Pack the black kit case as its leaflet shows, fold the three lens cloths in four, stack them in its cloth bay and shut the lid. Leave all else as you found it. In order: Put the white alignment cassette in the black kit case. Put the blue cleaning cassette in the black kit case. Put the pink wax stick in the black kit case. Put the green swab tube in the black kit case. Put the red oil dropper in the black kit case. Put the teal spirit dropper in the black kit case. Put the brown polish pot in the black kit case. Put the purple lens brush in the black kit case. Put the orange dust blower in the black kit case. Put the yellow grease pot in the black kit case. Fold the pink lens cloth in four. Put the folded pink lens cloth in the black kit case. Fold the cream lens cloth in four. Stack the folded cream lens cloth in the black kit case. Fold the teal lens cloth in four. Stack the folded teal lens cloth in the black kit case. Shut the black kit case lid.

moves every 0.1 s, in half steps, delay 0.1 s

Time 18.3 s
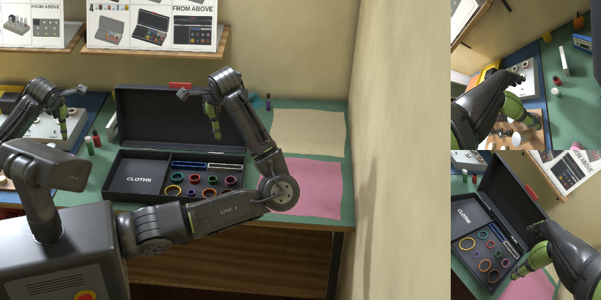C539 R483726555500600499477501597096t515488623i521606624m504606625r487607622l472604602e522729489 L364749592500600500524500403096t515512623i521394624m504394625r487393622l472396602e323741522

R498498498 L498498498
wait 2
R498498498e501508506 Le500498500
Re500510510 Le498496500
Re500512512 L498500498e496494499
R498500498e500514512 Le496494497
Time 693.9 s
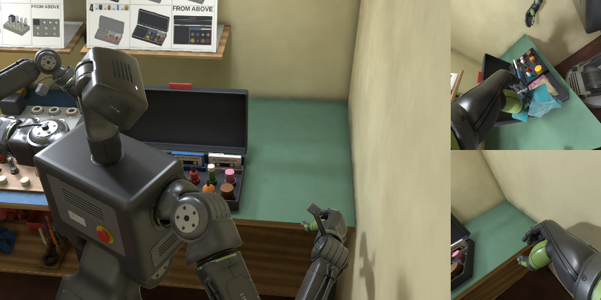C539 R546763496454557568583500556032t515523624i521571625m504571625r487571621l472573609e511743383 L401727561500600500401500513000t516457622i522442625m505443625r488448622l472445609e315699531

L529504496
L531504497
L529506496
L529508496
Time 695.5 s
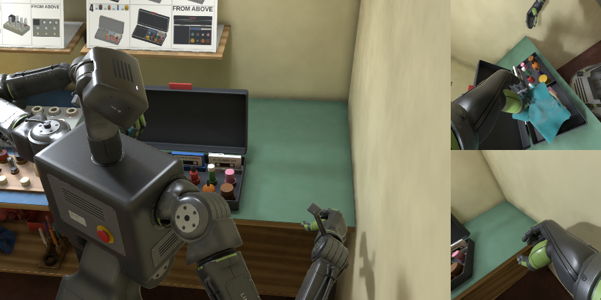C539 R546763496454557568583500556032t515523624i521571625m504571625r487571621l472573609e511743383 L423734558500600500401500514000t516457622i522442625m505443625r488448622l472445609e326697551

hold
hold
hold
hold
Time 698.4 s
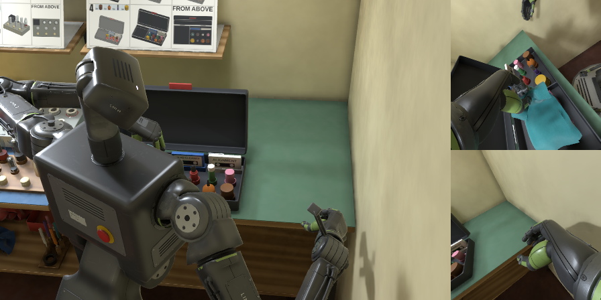C539 R546763496454557568583500556032t515523624i521571625m504571625r487571621l472573609e511743383 L434754557500600500401500514000t516457622i522442625m505443625r488448622l472445609e336702562

L483518503
L481516505
L481514505
L481514503
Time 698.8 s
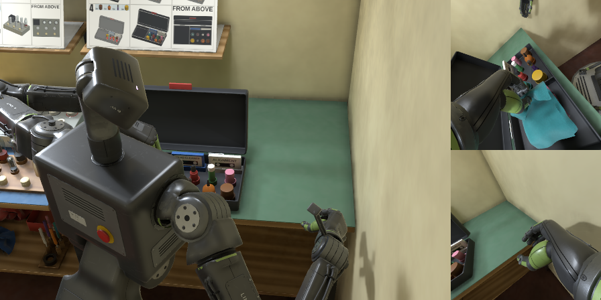C539 R546763496454557568583500556032t515523624i521571625m504571625r487571621l472573609e511743383 L431758557500600500401500514000t516457622i522442625m505443625r488448622l472445609e333702559

L479514503
L479514505
L479514505
L481512503
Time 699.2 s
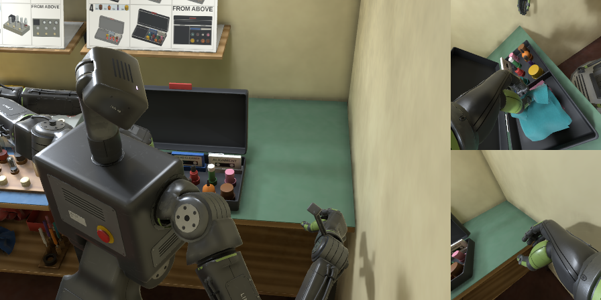C539 R546763496454557568583500556032t515523624i521571625m504571625r487571621l472573609e511743383 L426761558500600500401500514000t516457622i522442625m505443625r488448622l472445609e330701556

L483512503
L483512503
L485512504
L488510502
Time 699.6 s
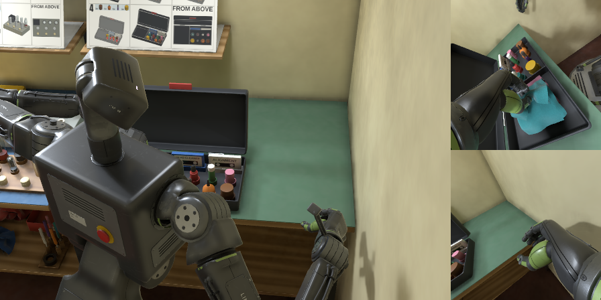C539 R546763496454557568583500556032t515523624i521571625m504571625r487571621l472573609e511743383 L422764559500600500401500514000t516457622i522442625m505443625r488448622l472445609e327700552

L489508502
L492506501
L496504501
hold
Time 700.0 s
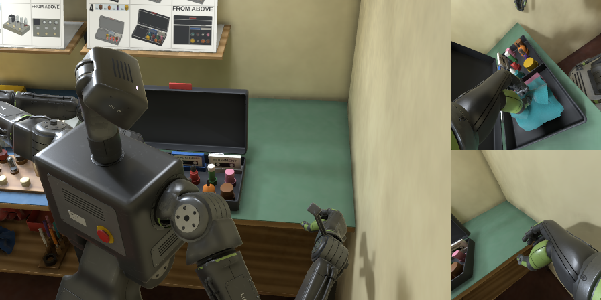C539 R546763496454557568583500556032t515523624i521571625m504571625r487571621l472573609e511743383 L420766559500600500401500514000t516457622i522442625m505443625r488448622l472445609e326699551

hold
hold
L500500500498498500500
L500504500
L500506502t501487494i499510496
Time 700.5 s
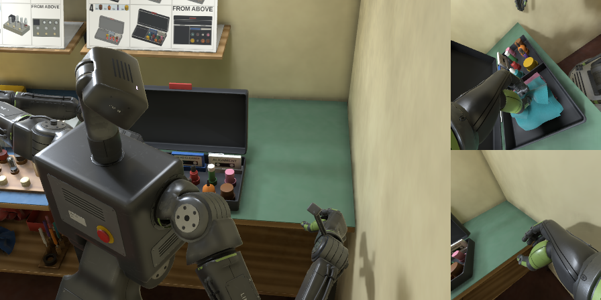C539 R546763496454557568583500556032t515523624i521571625m504571625r487571621l472573609e511743383 L420766559500600500401500513000t516457622i522442625m505443625r488448622l472445609e326699551

L500506502t501489496i499509497m500504499
L500504502t500491497m500503499
L500502500t500495498i499506498m500502499r500498500l500499500
L498502500t499504501i500500499m500499500r499494500l500494500
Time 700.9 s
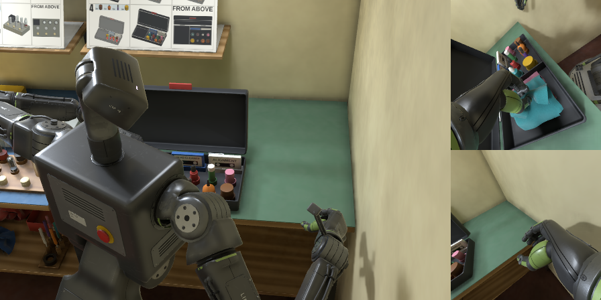C539 R546763496454557568583500556032t515523624i521571625m504571625r487571621l472573609e511743383 L420768559500600500401500513000t516457623i521442625m504442625r488448622l472445609e326699551

L496500501t499510502i500497500m500497500r500492500l500493500
L496500501t499513502i500494501m500494501r500492500l500492500
L496500501i500494501m500494500r500493500l500493500
L494500501t500507500i500495500m500495500r500494500l500494500
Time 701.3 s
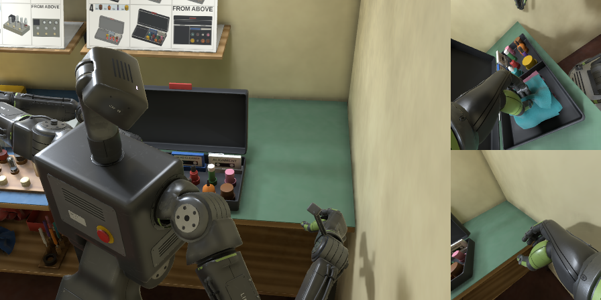C539 R546763496454557568583500556032t515523624i521571625m504571625r487571621l472573609e511743383 L419768559500600500401500513014t515467624i521438625m504438625r488439622l472437609e325699550

L494498501t500504500i500496500m500496500r500495500l500495500
L494498501t500504500i500496500m500496500r500495500l500495500
L496498501t500504500i500496500m500496500r500496500l500496500
L495500503t500505500i500495500m500496500r500495500l500495500
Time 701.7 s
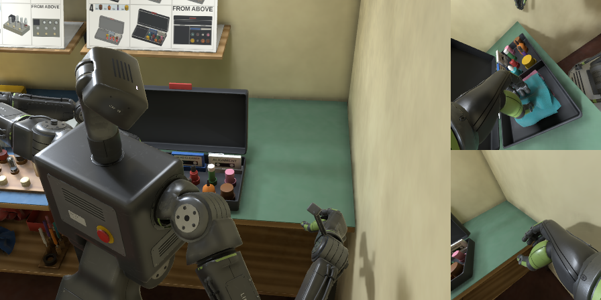C539 R546763496454557568583500556032t515523624i521571625m504571625r487571621l472573609e511743383 L418768559500600500401500513025t515473625i521433625m504433625r488432622l472430609e325699549

L493500503t500504500i500496500m500496500
L494500501t500505500i500495500m500495500r500496500l500495500
L496498501t500504500i500496500r500496500
L496498501t500505500i500495500m500496500r500495500l500495500
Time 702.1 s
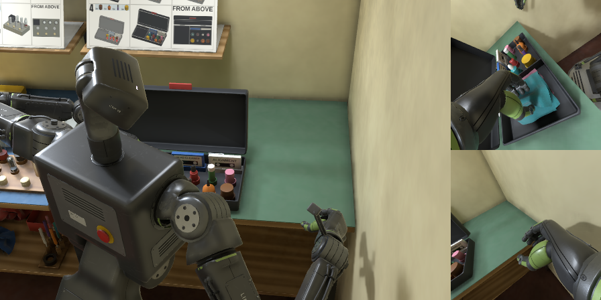C539 R546763496454557568583500556032t515523624i521571625m504571625r487571621l472573609e511743383 L416768560500600500401500513035t515478624i521428625m504428625r488427622l472425609e324698548

L494498501t500504500m500496500r500496500
L494500501t500505500i500496500m500495500r500496500l500495500
L496500501i500497500r500497500
L496500501t500503500i500497500r500497500
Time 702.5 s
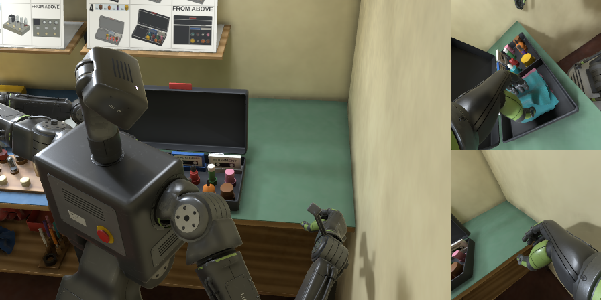C539 R546763496454557568583500556032t515523624i521571625m504571625r487571621l472573609e511743383 L415768560500600500401500513046t514483624i521423625m504422625r488422622l472420609e323698547

hold
hold
hold
L500496502
L500492502
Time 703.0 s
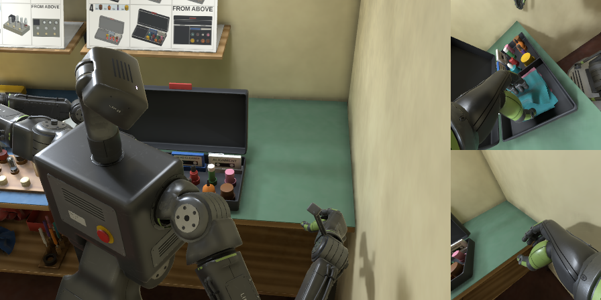C539 R546763496454557568583500556032t515523624i521571625m504571625r487571621l472573609e511743383 L415768560500600499401500513049t514485624i521421625m504421625r488420622l472419609e323697546

L500488502
L502486500t501499500i500501500m500501500r500501500l501501500
L504482501
L506478501m499500500r500503500l500503500
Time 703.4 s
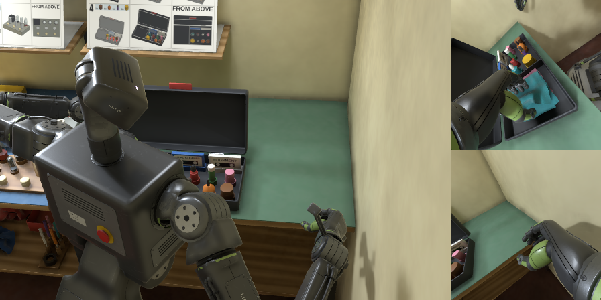C539 R546763496454557568583500556032t515523624i521571625m504571625r487571621l472573609e511743383 L415765560500600500401500513049t515485624i521421625m504421625r488420622l472419609e322697546

L510476500t500494500i500503500m500501500r500503500
L514478498t500496500i500505500m500504500r500504500l500504500
L516482499t500494500i500503500m500502500
L514484498500502500500t500499500i500503500m500504500r500503500
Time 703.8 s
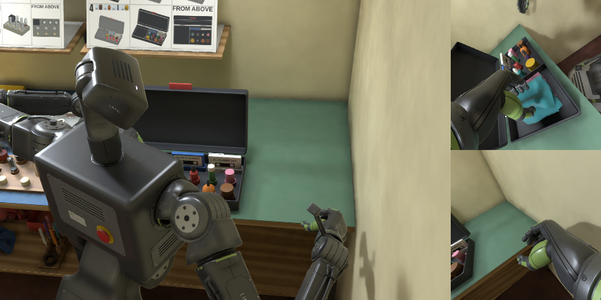C539 R546763496454557568583500556032t515523624i521571625m504571625r487571621l472573609e511743383 L417761559500600500401500513041t515481624i521425626m504424625r488424622l472423609e323697546

L510488500t500495499i500503499m500501499l500501500
L506492501t500501500i500501500m500501500
Lt500501500m500501500
L502498500
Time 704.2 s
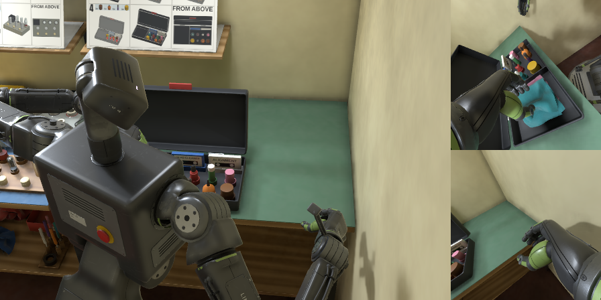C539 R546763496454557568583500556032t515523624i521571625m504571625r487571621l472573609e511743383 L419759559500600500401500514037t515478624i521427625m504426625r488426622l473424609e324698548

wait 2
L500504502i500501500
L502508502r500501500l500501500
L504514503t500495500i500503500m500501500
L503520505t499500500i500501500m500499500r500502500l500502500
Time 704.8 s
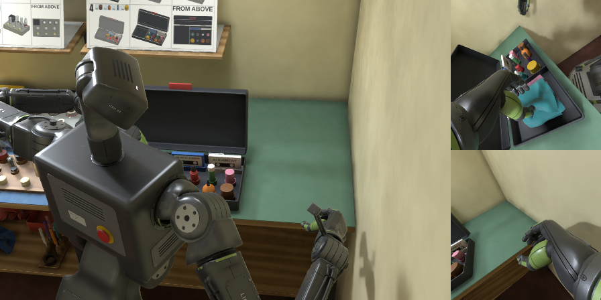C539 R546763496454557568583500556032t515523624i521571625m504571625r487571621l472573609e511743383 L419760559500600500401500514038t515479624i521427625m504427625r488426622l472424609e324698548

L503524505500500498500t500495499i500503499m500501500
L503526505t500501500i500501500m500499500
L503526505t500496500i500502500m500501500l500501500
L503524505t501493499i500504500m500502500
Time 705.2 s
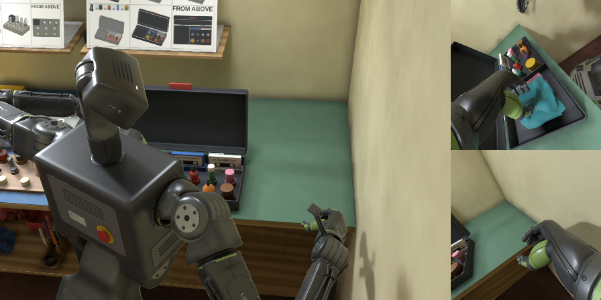C539 R546763496454557568583500556032t515523624i521571625m504571625r487571621l472573609e511743383 L420765560501600500401501514033t515476624i521430625m504427625r488428622l472426609e325699550

L504520503t501490498i500505499m500503499r500505500l500505500
L502518502t500503500i500498500m500502500r500501500l500501500
L500516502r500499500l500499500
L500516500
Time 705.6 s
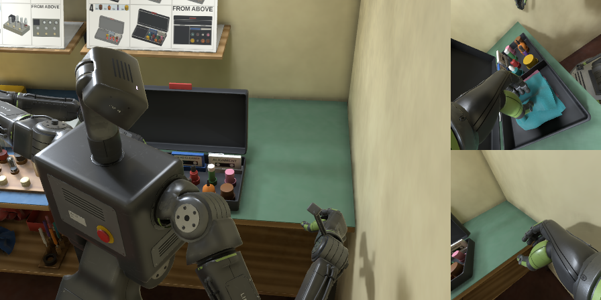C539 R546763496454557568583500556032t515523624i521571625m504571625r487571621l472573609e511743383 L420769561501600500401501514023t516470623i521433625m504429625r488431622l472429609e326700552

L502514500
L502512500
L500512500
L500510500
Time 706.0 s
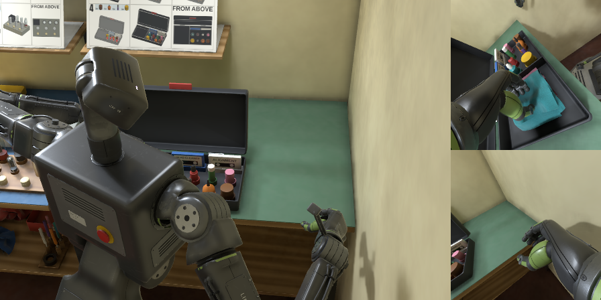C539 R546763496454557568583500556032t515523624i521571625m504571625r487571621l472573609e511743383 L420773561501600500401501514032t515477624i521429625m504429625r488428622l472427609e327701552

L500506502
Lm500499500
L500502500
Lt500501501m500499501
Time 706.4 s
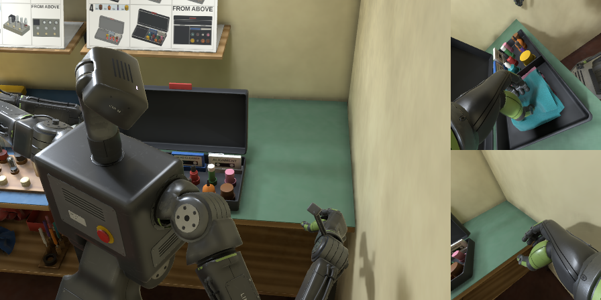C539 R546763496454557568583500556032t515523624i521571625m504571625r487571621l472573609e511743383 L420774561501600500401501514032t515477624i521429625m504429625r488429622l472427609e327701553

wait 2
Lt500501500
hold
L500502502
L500504502
hold
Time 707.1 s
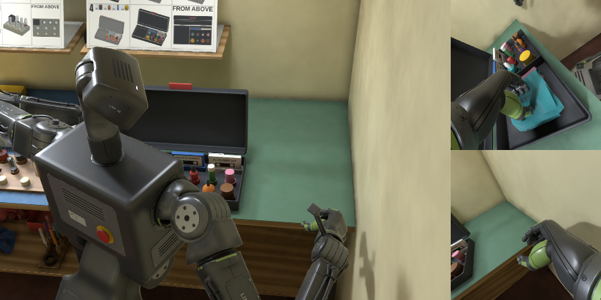C539 R546763496454557568583500556032t515523624i521571625m504571625r487571621l472573609e511743383 L420774561501600500401501514033t515478625i521429625m504429625r488428622l472427609e327701553

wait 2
Lt500502500i500498500m500497500r500498500l500498500
Lt500503500
L498500502t501505500i500497500m500495500r500497500l500497500
L496500501t501505500i500497500m500495500
L496500501t501505500i500496500m500493500r500497500l500497500
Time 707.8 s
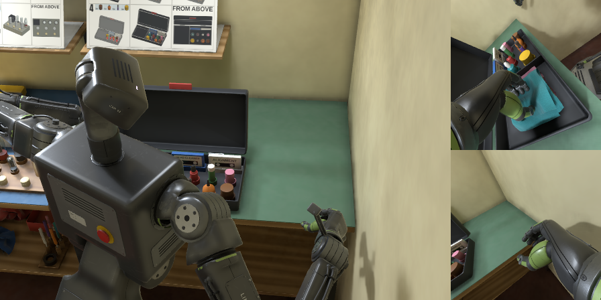C539 R546763496454557568583500556032t515523624i521571625m504571625r487571621l472573609e511743383 L420775561501600500401501514037t515480624i521427625m504427625r488427622l472425609e327701553

Lt500502500
L498502502t499502500i500497500m500494500r500496500l500496500
L496500501
L496500501t500503500i500496500m500495500r500496500l500496500
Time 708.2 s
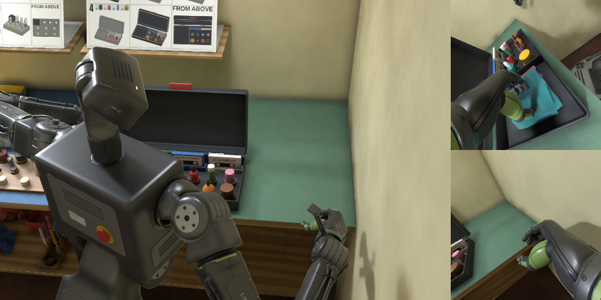C539 R546763496454557568583500556032t515523624i521571625m504571625r487571621l472573609e511743383 L419775561501600500401501514047t515484624i521423625m504421625r488423622l472421609e327701552

Lt500502500m500496501r500497500
L498502502t500504500i500496500m500495501r500496500l500497500
L496500501
L498500502500498500500m500498500
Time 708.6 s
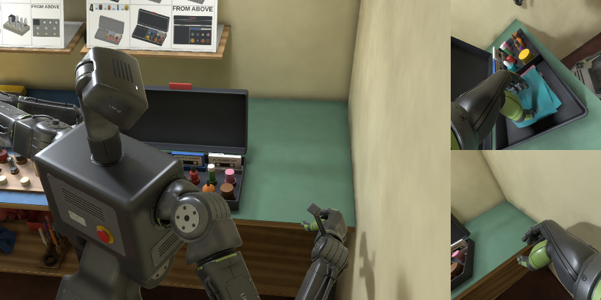C539 R546763496454557568583500556032t515523624i521571625m504571625r487571621l472573609e511743383 L419775561501600500401501514053t515486624i521419625m504416625r488419622l472417609e327700552

Lt500501500
L500500500500500500500m500501500
hold
Lm500502500
hold
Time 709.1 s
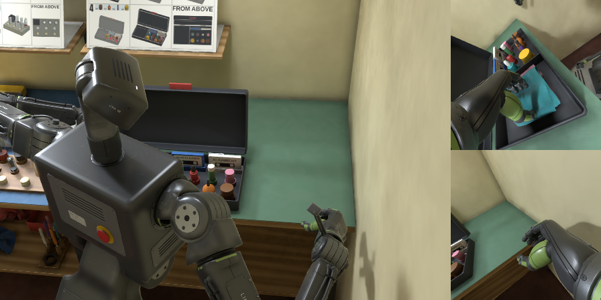C539 R546763496454557568583500556032t515523624i521571625m504571625r487571621l472573609e511743383 L418775561502600500401502513056t515488624i521418625m504416625r488417622l472416609e326700551

Lm500502500
hold
L500496502m500502500
L500490502
L500486500m500502500
L500482500m500501500r500501500
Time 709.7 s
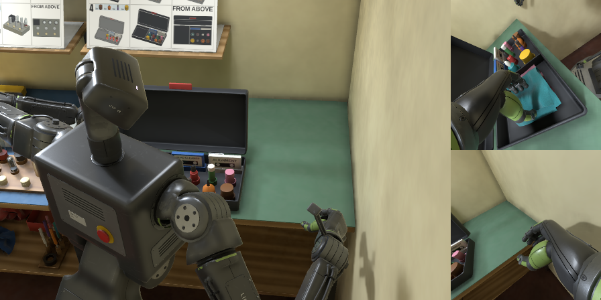C539 R546763496454557568583500556032t515523624i521571625m504571625r487571621l472573609e511743383 L418774561501600500401501513055t515488624i521418625m504418625r488417622l472416609e326700551

L500476500
L500470500
L498466500
L496462501
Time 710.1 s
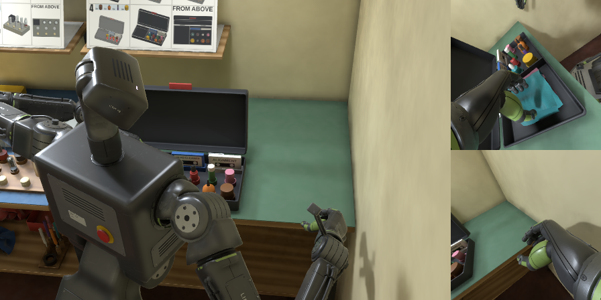C539 R546763496454557568583500556032t515523624i521571625m504571625r487571621l472573609e511743383 L418768561502600500401502513055t515488624i521418625m504419625r488418622l472416609e325699549

L496458501500500502500
L490456498
L486456500
L476456500500498498500
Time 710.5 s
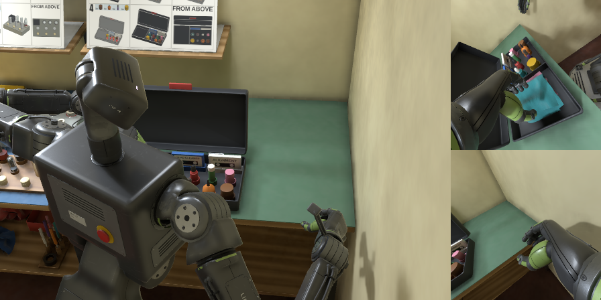C539 R546763496454557568583500556032t515523624i521571625m504571625r487571621l472573609e511743383 L416759561501600500401501513055t515488624i521418625m504419625r488418622l472416609e323697546

L466456499500496498500
L456454497499494496500
L448454496499492496500
L444456497499492494500e471490416
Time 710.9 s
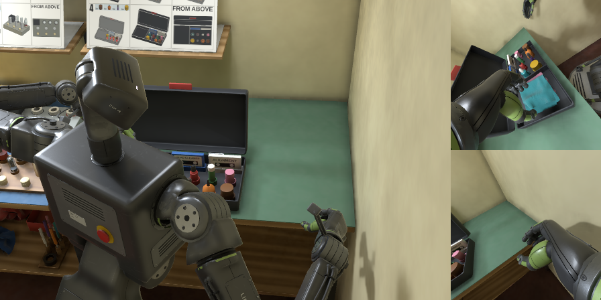C539 R546763496454557568583500556032t515523624i521571625m504571625r487571621l472573609e511743383 L408750560503600500401503510055t515488624i521418625m504419625r488418622l472416609e317693536

L444460497499492494500e477498417
L442464497499490494500
L438468494499488494500
L436472492499486492500
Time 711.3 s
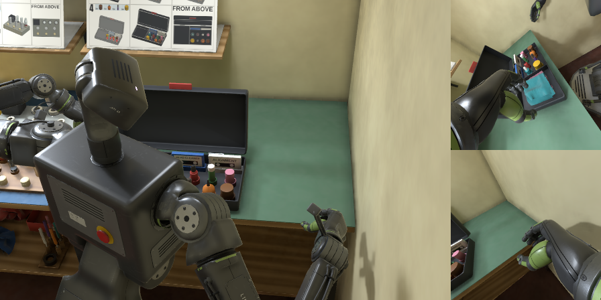C539 R546763496454557568583500556032t515523624i521571625m504571625r487571621l472573609e511743383 L395741559508600500400508503055t515488624i521418625m504419625r488418622l472416609e312691517

L435478490499484492500
L439482490499486492500
L446484494499488492500
L460488496499490496500
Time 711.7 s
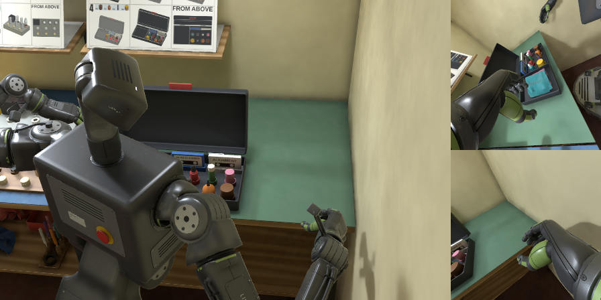C539 R546763496454557568583500556032t515523624i521571625m504571625r487571621l472573609e511743383 L382737557515599502402515492055t515488624i521418625m504419625r488418622l472416609e311692497

L476492500500492498500
L490496500
L496498501
hold
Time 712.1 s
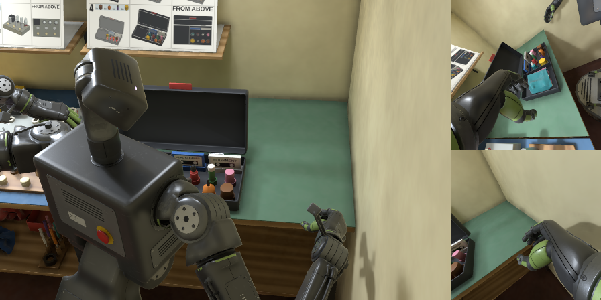C539 R546763496454557568583500556032t515523624i521571625m504571625r487571621l472573609e511743384 L377735556517598503402517488055t515488624i521418625m504419625r488418622l472416609e312694489

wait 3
L502500502
L504500503
hold
L502500502
hold
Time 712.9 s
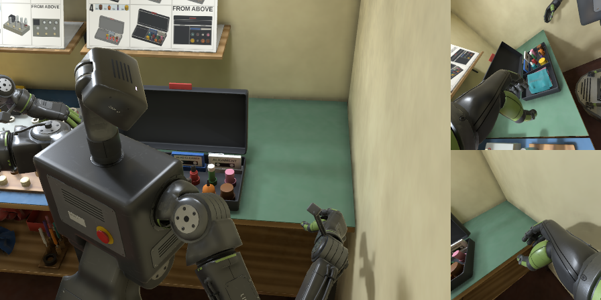C539 R546763496454557568583500556032t515523624i521571625m504571625r487571621l472573609e511743384 L377735556517599503402517488055t515488624i521418625m504419625r488418622l472416609e312694490

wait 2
R501500504 L501498504 B499500500
R501500506 L503498507 B498499500
R503500509 L503500509 B497499500
R505500509 L503500509 B496498500
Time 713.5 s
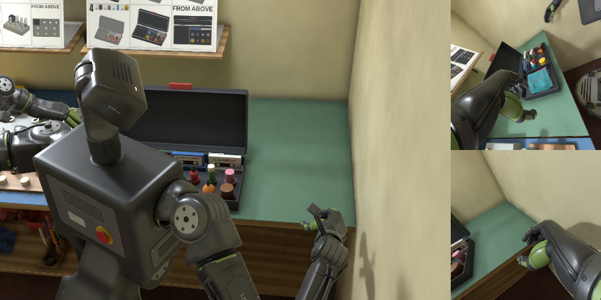C539 R545763496454557568583500556032t515523624i521571625m504571625r487571621l472573609e512744383 L377735556517598503402517488055t515488624i521418625m504419625r488418622l472416609e311694490

R504498513 L504500511 B495498500
R506498515 L506498515 B493498500
R505500517 L505498517 B492498500
R505500519 L505500519 B492497500
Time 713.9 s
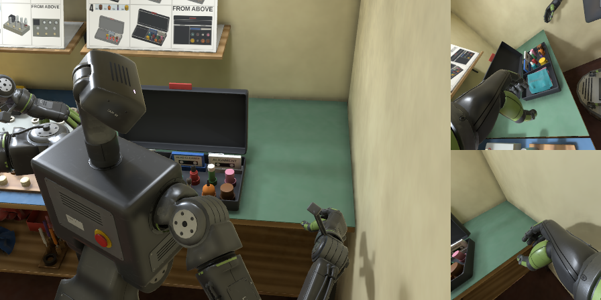C539 R546763496454557568583500556032t515523624i521571625m504571625r487571621l472573609e513744383 L377735556517599503402517488055t515488624i521418625m504419625r488418622l472416609e310693490

R505498519 L507500521 B491496500
R509500522 L508498524 B490496500
R508500524 L508498524 B489496500
R508500526 L508500526 B488496500
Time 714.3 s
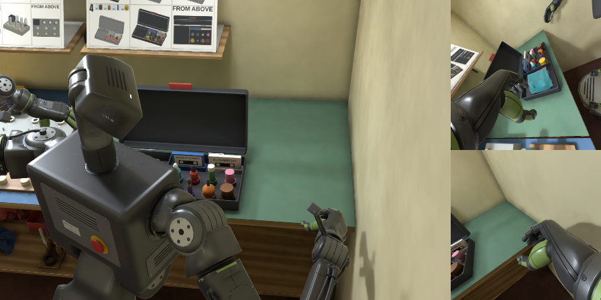C539 R546763496454557568583500556032t515523624i521571625m504571625r487571621l472573609e516745382 L377735556517599502402517488055t515488624i521418625m504419625r488418622l472416609e309693491

R508500528 L508500528 B487495500
R507498530 L507498530 B486495500
R509498530 L509498530 B486495501
R509500530 L509500530 B485495501
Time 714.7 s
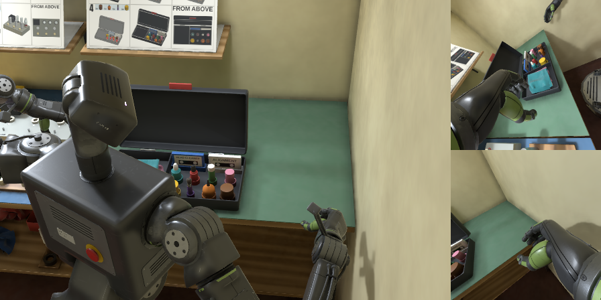C539 R546763496454557568583500556032t515523624i521571625m504571625r487571621l472573609e518746381 L377735557517598502402517488055t515488624i521418625m504419625r488418622l472416609e307693492

R509500532 L509500532 B485494500
R509500532 L509500532 B485494500
R509500532 L509498534 B484494500
R509500534 L511498534 B484494500
